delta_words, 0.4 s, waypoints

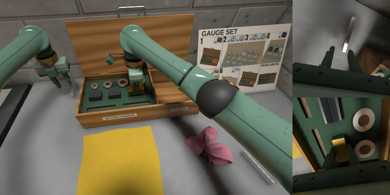R -42 419 402, -1 100 -1, -16 1 99, 30. L -369 441 448, 1 100 -1, 96 0 29, 36. Base. Head 0 50. Camera 520, 0 77 64, 100 0 0

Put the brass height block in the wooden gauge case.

R right 1 down 3 near 1 tipaway 0 close 29 L right 0 B500500500
